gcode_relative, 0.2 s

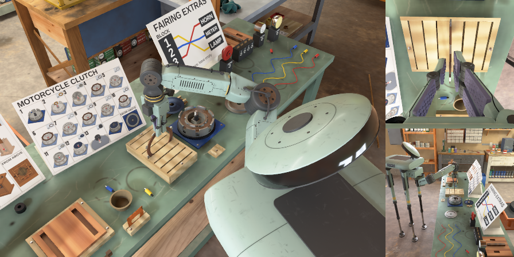R 676 100 973, 0 0 -100, -94 -34 0, 13. Base. Camera -126 379 1837, 62 -32 -72, -47 -88 -1

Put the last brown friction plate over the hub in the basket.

G91 G1 X0.1 Y0.0 Z-0.8 A0.0 B0.0 C0.0 S0.0
